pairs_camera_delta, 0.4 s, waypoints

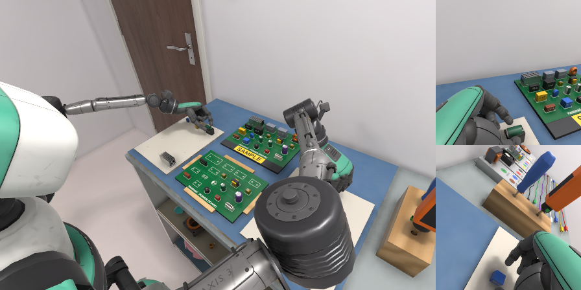R 302 106 591, 10 76 64, 72 39 -57, 21, tips 15 21 124, 15 71 125, 7 44 74, -10 40 66, -21 39 59. L -42 -78 862, 60 78 16, -69 61 -40, 9, tips 15 -30 125, 15 -64 126, 6 -43 74, -10 -40 66, -22 -39 60. Base. Camera 551, -10 -76 -64

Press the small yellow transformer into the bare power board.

R: position x=+0 y=+0 z=+0 grip=+1 thumb thumb_x=+0 thumb_y=+0 thumb_z=+0 index index_x=+0 index_y=+0 index_z=+0 middle middle_x=+0 middle_y=+0 middle_z=+0 ring ring_x=+0 ring_y=+0 ring_z=+0 little little_x=+0 little_y=+0 little_z=+0 | L: position x=+0 y=+0 z=+0 grip=-9 thumb thumb_x=+0 thumb_y=-9 thumb_z=+0 index index_x=+1 index_y=+9 index_z=+0 middle middle_x=+0 middle_y=+0 middle_z=+0 ring ring_x=+0 ring_y=+0 ring_z=+0 little little_x=+0 little_y=+0 little_z=+0 | base forward=+0 left=+0 turn_left=+0.0
